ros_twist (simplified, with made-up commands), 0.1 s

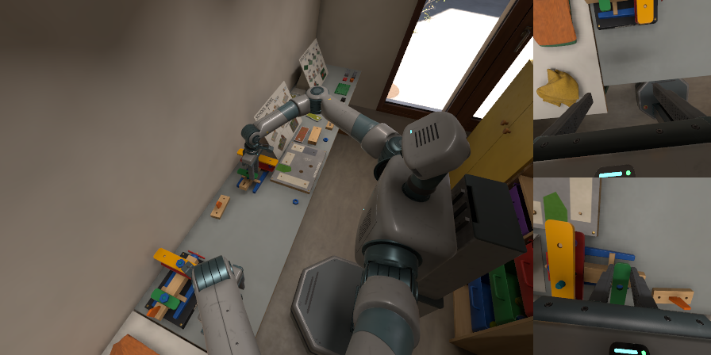R 636 -234 111, 0 0 -100, 5 100 0, 34. L 430 393 298, 0 0 -100, 0 -100 0, 128. Base. Camera 273 511 1052, 24 -60 -76, -93 -36 0

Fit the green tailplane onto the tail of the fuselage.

right_twist: {linear: {x: 0.000, y: 0.000, z: 0.000}, angular: {x: 0.00, y: 0.00, z: 0.00}}
right_gripper: {position: 0.000}
left_twist: {linear: {x: 0.000, y: 0.000, z: 0.000}, angular: {x: 0.00, y: 0.00, z: 0.00}}
left_gripper: {position: 0.128}
cmd_vel: {linear: {x: 0.000, y: 0.000}, angular: {z: 0.00}}
